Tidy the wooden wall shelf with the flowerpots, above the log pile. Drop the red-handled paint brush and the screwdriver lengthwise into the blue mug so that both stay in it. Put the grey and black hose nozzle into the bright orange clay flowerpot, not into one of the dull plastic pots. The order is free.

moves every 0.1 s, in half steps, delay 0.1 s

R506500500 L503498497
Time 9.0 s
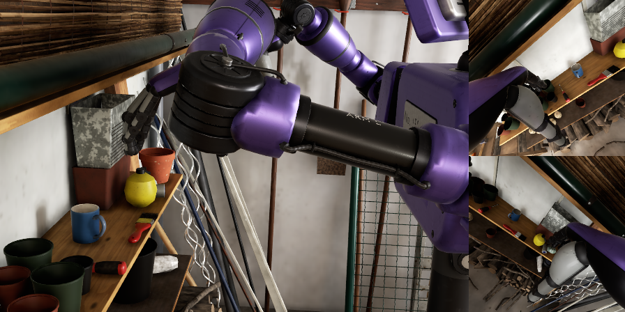C514 R507571700500600500400500508168t526481716i537682718m507683719r478684713l451681680e632560755 L466576570500600500600500493168t526518716i537318718m507317719r478316713l451319680e497528449

hold
Ri502500500m501500500r500482502l500496502
Ri503500500m502500500r501428488l503461511
Ri504500500m503500500r503397448l510407492 L504498502
R506498500m503500500r504413407l513394444
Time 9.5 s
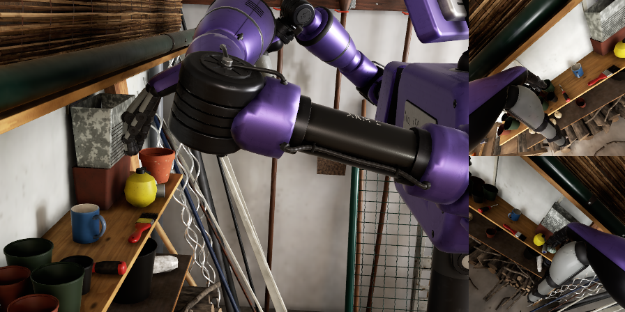C514 R508571700500600500400500508168t526482716i540682718m509683719r479609698l455634691e632560755 L466575570500600500600500493168t526518716i537318718m507317719r478316713l451319680e497528449

Rr504461420l509433421
Rl502482438
Rl500501476
Rt500501500i500498501m500499500r500500496l501502491
R506502500497506503500t500509502i500488501m500491500l501501495
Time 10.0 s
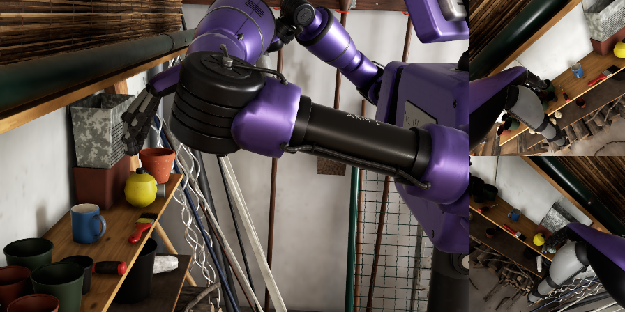C514 R508571700500600500400500508168t526481716i541682718m511683719r483570617l463567609e632560755 L466576570500600500600500493168t526518716i537318718m507317719r478316713l451319680e497528449

R505508503493514504500t500514502i500485501m500488500
R506524510488520507500t500514501m500488500
R507544520486524509500i501490499m500488500e502566496
R503564526485526510500i500489500m500488500e507586489
R493572526485524510500i500488500m500488500e513586484
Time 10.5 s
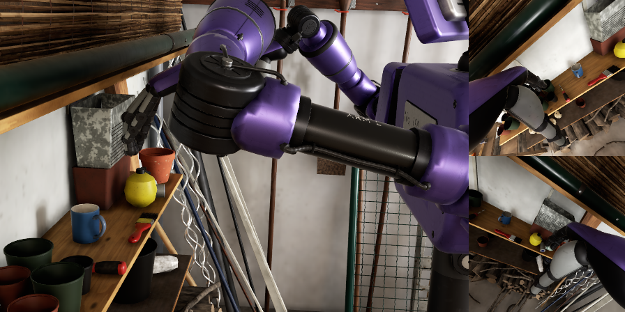C514 R507580704490599490404493528137t526499720i542660719m511664719r483570615l463568605e632585752 L466576570500600500600500493168t526518716i537318718m507317719r478316713l451319680e497528449

R485574526485522510500t500502498i500487500m500488500
R472578523484524509500t500510500i500488500m500488500
R460582523482526510500t500512500i500488500m500488500
R446578522481528511500t500511500i500488500m500488500
R434570521479530510500t500511500i500488500m500488500
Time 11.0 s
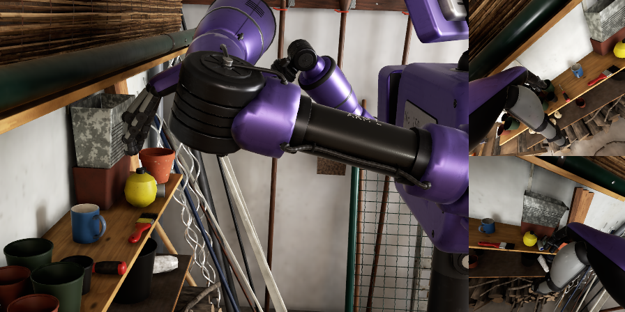C514 R497601710475594475415491551108t526509718i541641719m511645719r483570615l463568605e636613743 L466576570500600500600500493168t526518716i537318718m507317719r478316713l451319680e497528449

R425560519481530508500t500511500i500488500m500488500
R417550520484532509500t500511500i500488500m500488500
R413542521484534509500t500511500i500488500m500488500
R411534522484534509500t500511500i500488500m500488500
R417526523485532507500t500511500i500488500m500488500
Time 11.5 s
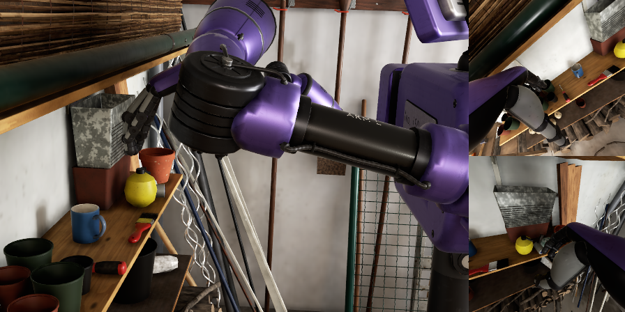C514 R473614715464587467433501574071t526526718i541622720m511625719r483570615l463568605e627613743 L466575570500600500600500493168t526518716i537318718m507317719r478316713l451319680e497528449

R423518523487532506500t500511500i500495500m500488500
R427516525488532505500t500512500i500495500m500495500
R431514527490530503500t500512500i500498500m500496500
R431516529490532503500t500512500
R426516533490534503500t500502500i500498500l501500499
